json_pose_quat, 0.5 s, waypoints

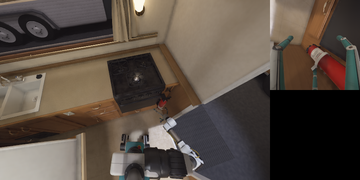R 520 -328 436, 61 22 -77, 77 9 63, 175, tips 0 -96 200, 83 48 200, -83 48 200. Base. Head 2 62. Camera 149 -6 1758, 47 2 -88, 4 -100 -1
{"arm": {"position": [0.520, -0.328, 0.436], "rotation": [0.172, 0.605, 0.719, 0.296], "gripper": 0.175, "thumb": [0.000, -0.096, 0.200], "index": [0.083, 0.048, 0.200], "middle": [-0.083, 0.048, 0.200]}, "base": [0.000, 0.000, 0.000], "head": [0.037, 1.082]}

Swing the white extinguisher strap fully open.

{"arm": {"position": [0.476, -0.292, 0.435], "rotation": [0.172, 0.606, 0.718, 0.297], "middle": [-0.083, 0.047, 0.200]}, "head": [0.038, 1.082]}
